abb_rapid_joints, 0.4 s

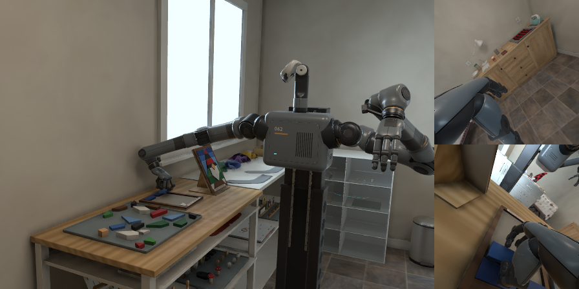R joints -24 74 10 37 109 -104 -154, 61 -722 35, 0 0 -100, 4 100 0, 15, tips 17 25 108, 26 67 109, 6 45 65, -13 42 58. L joints 11 73 23 129 74 -97 34, 480 371 397, 0 0 -100, -100 0 0, 96, tips 17 13 122, 29 -106 123, 6 -107 125, -18 -107 121. Torso joints 706. Base. Camera 1663 438 603, -87 -46 -15, -47 88 3
T_ROB_R: MoveAbsJ [-24.4,73.6,10.3,36.8,108.6,-104.2,-154.2], vmax, fine, tool0;
T_ROB_R: g_MoveTo 14.8;
T_ROB_R: Set_thumb [17.2,24.5,107.8];
T_ROB_R: Set_index [25.8,67.1,108.7];
T_ROB_R: Set_middle [5.6,44.6,64.7];
T_ROB_R: Set_ring [-13.5,42.2,57.9];
T_ROB_L: MoveAbsJ [11.4,72.8,23.0,128.9,74.0,-97.4,33.6], vmax, fine, tool0;
T_ROB_L: g_MoveTo 96.0;
T_ROB_L: Set_thumb [16.9,12.7,121.9];
T_ROB_L: Set_index [29.1,-106.0,123.5];
T_ROB_L: Set_middle [5.6,-106.9,124.6];
T_ROB_L: Set_ring [-18.0,-107.0,121.0];
Set_torso [705.7];
Set_base [0.0,0.0,0.0];

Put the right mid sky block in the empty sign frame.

T_ROB_R: MoveAbsJ [-23.6,72.8,10.2,35.9,108.2,-103.8,-154.1], vmax, fine, tool0;
T_ROB_R: g_MoveTo 0.0;
T_ROB_R: Set_thumb [18.2,26.7,106.2];
T_ROB_R: Set_index [25.8,64.1,107.3];
T_ROB_R: Set_middle [5.6,44.6,64.6];
T_ROB_R: Set_ring [-13.4,42.2,57.8];
